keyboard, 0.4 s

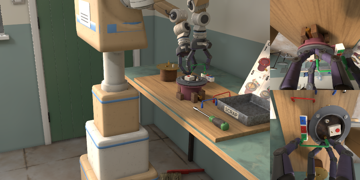R 298 438 1526, 0 100 0, -93 0 -36, 79, tips 0 -50 146, 0 45 147. L 254 469 1545, 7 82 -56, 99 -1 12, 0, tips 0 6 144, 0 -4 145. Base. Camera 591, 0 34 94, 100 1 0

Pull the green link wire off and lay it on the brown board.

R> d11 r9 s63 i2 e22 x15 thumb 0 -2 0 index 0 5 0 L> a1 r20 w2 z40 thumb 0 38 10 index 0 -50 17
